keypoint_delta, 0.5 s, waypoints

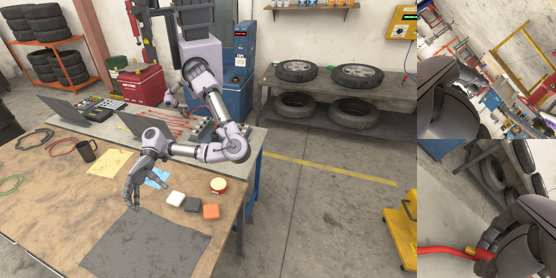R -268 993 1622, 32 92 -23, 67 -4 74, 11, tips 14 33 124, 21 59 126, 5 59 125, -11 40 59, -27 38 54. L -239 574 451, 49 18 -86, 85 -30 42, 96, tips 15 12 123, 26 -105 124, 5 -106 125, -16 -106 122, -40 -102 103. Base. Camera 1019, -5 61 79, 100 8 0

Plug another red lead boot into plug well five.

R512447494489491477479496457t505531486i498481492m500486494r500501497l500501498 L500500500 B500500500
